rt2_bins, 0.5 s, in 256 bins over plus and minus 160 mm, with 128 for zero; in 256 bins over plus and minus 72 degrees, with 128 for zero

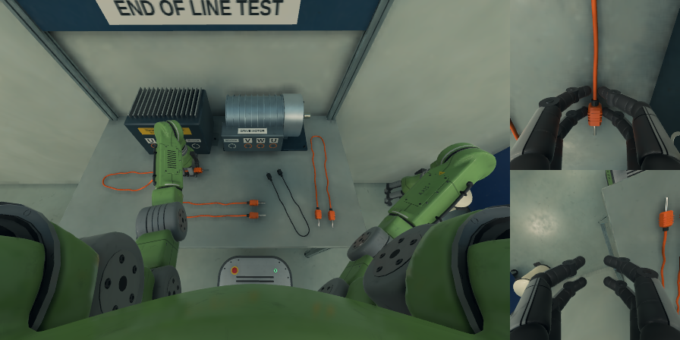R 339 -491 127, 0 0 -100, 30 95 0, 26, tips 18 -21 146, 18 21 146, -18 21 146, -18 -21 146. L 518 278 17, 1 -3 -100, 100 2 1, 9, tips 18 12 146, 18 -13 147, -18 -17 147, -18 18 147. Base. Head 0 61. Camera 98 0 771, 49 0 -87, 0 -100 0

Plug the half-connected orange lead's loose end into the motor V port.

0 128 128 128 128 128 128 202 128 128 128 128 128 128 128 128 128 128 128 128 128 128 144 128 128 128 255 128 104 112 128 161 104 128 166 102 128 90 103 128 128 128 128 128
